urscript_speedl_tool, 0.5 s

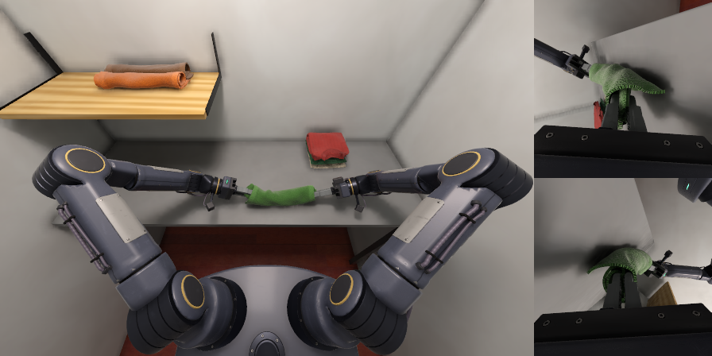R 196 607 389, -93 38 0, -28 -68 -67, 5. L -66 606 392, 93 38 0, -37 92 15, 11. Base. Head 0 52. Camera 1468, 0 79 61, 100 0 0

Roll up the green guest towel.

speedl(in_tool([0.010, -0.016, 0.012, 0.20, 0.11, 0.69]), a=5) # right
rq_move(255) # right
speedl(in_tool([0.001, 0.025, 0.013, -0.24, -0.06, -0.77]), a=5) # left
rq_move(240) # left
set_base([0.000, 0.000, 0.000])
set_head([0.00, 0.00])
